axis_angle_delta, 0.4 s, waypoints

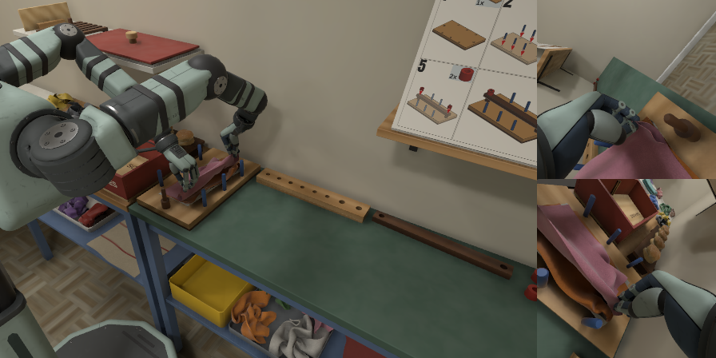R 594 -118 88, 0 -13 -99, 1 99 -13, 0, tips 13 33 105, 18 43 106, 4 40 106, -11 39 102. L 386 -115 83, -1 -14 -99, 1 99 -14, 0, tips 14 -35 102, 23 -41 104, 4 -39 105, -11 -38 102. Base. Camera -176 -741 694, 69 44 -58, 55 -84 2

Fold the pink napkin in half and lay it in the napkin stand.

right position: 0.0 -0.2 -0.1; rotation: 0.99 0.08 0.11 0.6; gripper: 1.7; thumb: -0.1 -1.0 -0.1; index: -0.1 1.1 -0.1; middle: 0.0 1.6 -0.1; ring: 0.0 1.4 0.0
left position: -0.1 0.5 -0.5; gripper: 1.8; thumb: -0.1 1.2 0.3; index: -0.4 -1.4 0.1; middle: 0.0 -1.7 0.0; ring: 0.0 -1.4 0.0
base: 0.0 0.0 0.0
